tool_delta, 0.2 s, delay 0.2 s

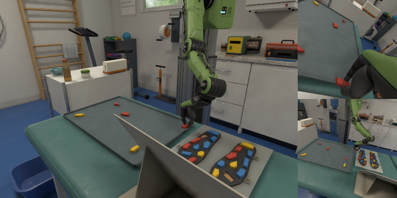R 161 391 701, -2 100 0, -47 -1 88, 5, tips 15 32 124, 16 59 125, 7 45 64, -10 42 56. Base. Camera 452, -1 36 93, 100 2 0

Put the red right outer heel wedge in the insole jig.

R500501500500500500495t501511497i502491497m500500500r500500500 B507500554
